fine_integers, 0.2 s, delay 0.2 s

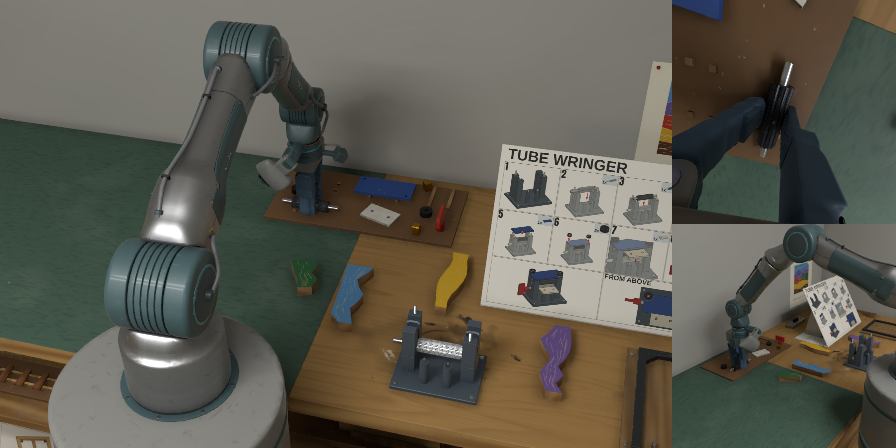R 663 191 22, -1 0 -100, -97 -26 1, 25. Base. Camera -662 -732 1238, 66 43 -62, 52 -85 -3
66345,19083,2178,24835,-19111,-34,2507,0,0,0

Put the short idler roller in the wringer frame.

66368,19073,2589,24837,-19110,-31,1381,2,-1,0
